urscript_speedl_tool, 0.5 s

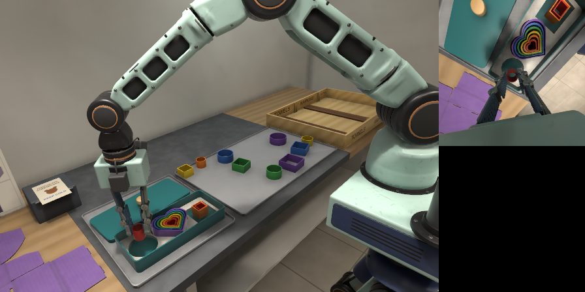R -216 455 527, 1 100 0, 100 -1 4, 27. Base. Camera 535, -2 44 90, 100 6 0

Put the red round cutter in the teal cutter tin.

speedl(in_tool([-0.002, 0.004, 0.016, 0.00, 0.00, 0.00]), a=5)
rq_move(223)
set_base([0.000, 0.000, 0.000])
